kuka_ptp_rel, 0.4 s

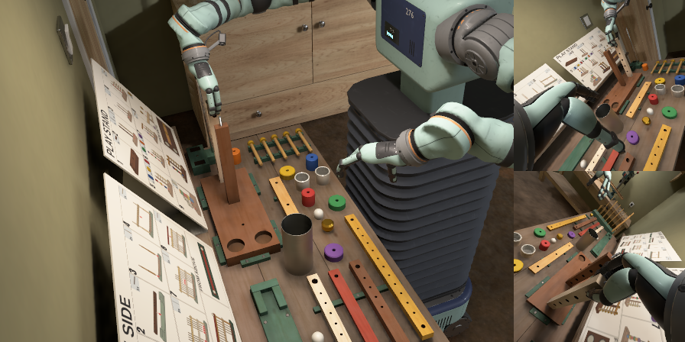R joints 78 38 -57 70 130 -86 -23, 546 -49 260, 0 0 -100, 0 100 0, 13, tips 13 25 104, 19 51 105, 4 51 105. L joints -20 71 28 134 113 -67 21, 327 314 261, 2 -31 -95, -88 45 -16, 81, tips 13 10 103, 18 -89 104, 3 -90 105. Torso joints 306. Base. Camera 691 941 882, -18 -75 -64, -95 30 -9

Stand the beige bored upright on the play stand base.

R: PTP_REL {A1 -1.46, A2 -0.58, A3 -0.08, A4 -0.18, A5 -1.39, A6 1.15, A7 -1.17}
R: GRIP(0.4)
